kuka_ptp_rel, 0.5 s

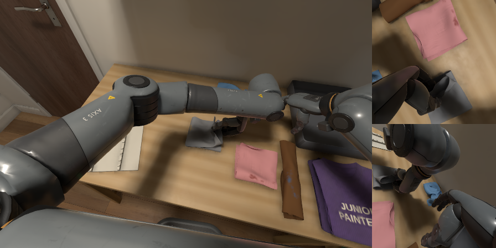R joints 0 65 -6 130 62 -62 6, 501 -271 120, 3 1 -100, 84 55 3, 72, tips 17 2 124, 28 91 125, 6 91 124, -16 91 121. L joints 76 5 -81 69 74 -99 -6, 481 -59 43, -8 83 -55, -4 55 84, 13, tips 17 -30 123, 25 -61 124, 6 -59 124, -14 -61 121. Torso joints 596. Base. Head 8 55. Camera 122 9 580, 57 8 -82, 14 -99 0

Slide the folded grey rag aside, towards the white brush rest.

R: PTP_REL {A1 -0.11, A2 -0.06, A3 -0.06, A4 -0.08, A5 -0.08, A6 0.14, A7 -0.10}
L: PTP_REL {A1 1.14, A2 -4.65, A3 0.68, A4 -5.76, A5 -0.03, A6 -0.22, A7 -1.09}
L: GRIP(19.1)
L: SET_index({index_x -0.6, index_y 2.1, index_z 0.7})
L: SET_middle({middle_x 0.0, middle_y -2.5, middle_z 1.1})
L: SET_ring({ring_x -0.8, ring_y -1.5, ring_z -0.5})
SET_torso({t1 1.1})
